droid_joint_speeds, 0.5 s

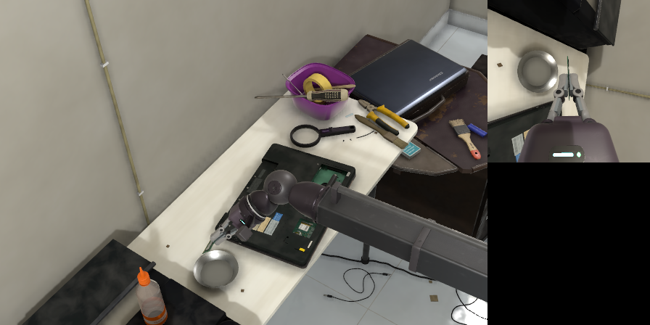R joints -49 160 188 42 -57 56, 581 777 135, -6 78 -63, 37 60 71, 1. Torso joints 317. Camera -341 764 1292, 70 -5 -71, -14 -99 -7

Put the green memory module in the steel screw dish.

[0.00, 0.000, 0.000, -0.01, 0.00, 0.00, 1.00, -0.061]
